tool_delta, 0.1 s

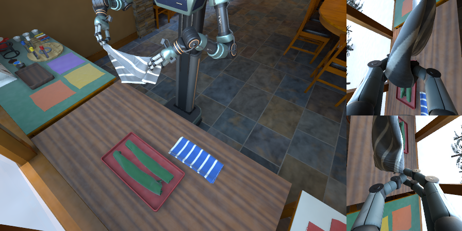R -405 521 947, 7 63 -77, -45 -67 -59, 0, tips 0 -3 143, 12 6 146, -12 3 145. L -106 523 711, -78 61 -9, 45 67 59, 0, tips 0 5 143, 12 -7 145, -12 -7 145. Base. Camera 1724, 0 78 62, 100 0 0

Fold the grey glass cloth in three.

R496499498500500500500t500515491i500485492m500488493 L504499502500500500501t500487493i500511495m500513494 B500500500
